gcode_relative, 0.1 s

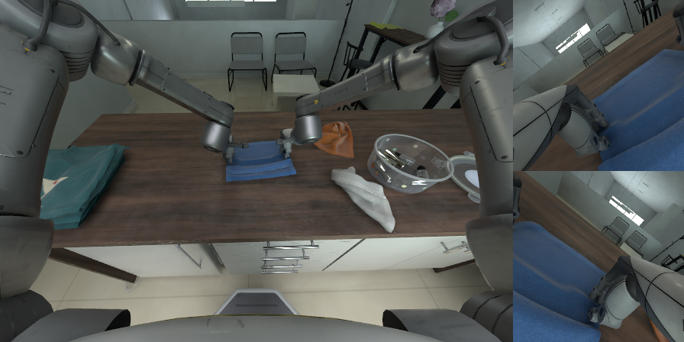R 689 -118 869, 6 4 -100, 99 15 7, 12, tips 14 24 134, 25 52 135, 7 54 136, -11 56 132. L 660 109 869, 8 -3 -100, -99 -9 -7, 15, tips 14 -25 134, 25 -57 136, 7 -57 136, -11 -55 132. Base. Head 0 49. Camera 131 0 1379, 66 0 -75, 0 -100 0

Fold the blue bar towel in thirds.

T1 G91 G1 X0.0 Y0.0 Z0.0 A0.0 B0.0 C0.0 S0.0
T1 M100 (thumb) 1.0 17.0 -4.0
T1 M100 (index) -2.1 -8.3 -3.4
T1 M100 (middle) -1.0 -2.7 -2.6
T2 G91 G1 X0.0 Y0.0 Z0.0 A0.0 B0.0 C0.0 S8.6
T2 M100 (thumb) 0.0 -2.2 -0.1
